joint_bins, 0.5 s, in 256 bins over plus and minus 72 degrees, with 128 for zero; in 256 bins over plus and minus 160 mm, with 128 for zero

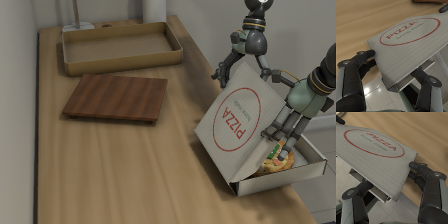R joints 109 55 -112 141 -51 -12 -140, 420 -105 184, 27 41 -87, 67 -73 -14, 69, tips 0 -45 145, 23 46 146, 0 42 147, -23 102 129. L joints 77 47 -75 145 -80 -23 -117, 403 80 184, 34 -36 -87, -53 -84 14, 70, tips 0 45 145, 23 -45 146, 0 -42 147, -23 -100 131. Torso joints 793. Base. Camera 840 849 791, -18 -81 -56, -97 22 -1

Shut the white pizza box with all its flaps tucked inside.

125 127 124 126 132 124 124 110 128 128 128 128 126 128 128 128 128 128 128 128 122 129 127 126 130 122 123 111 128 128 128 128 130 128 128 127 128 128 128 128 141 128 128 128
